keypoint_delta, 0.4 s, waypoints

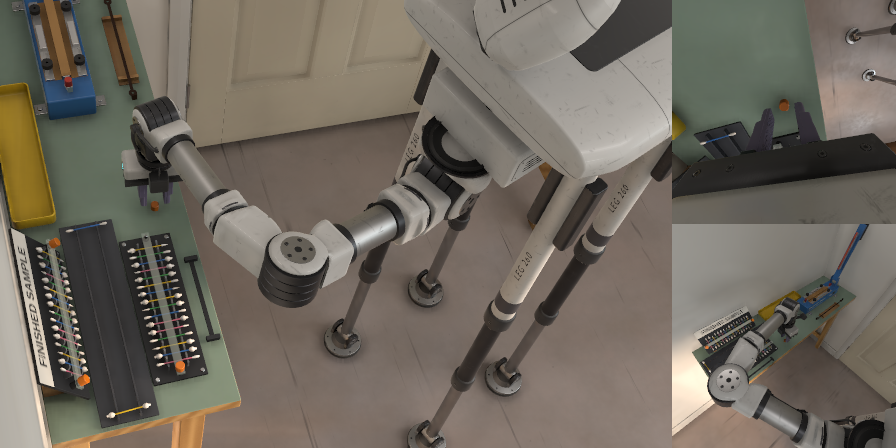R -85 1603 1072, -1 100 0, 97 1 24, 30. Camera 2441, 13 83 54, 99 -15 0

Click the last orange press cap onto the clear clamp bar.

R500521500
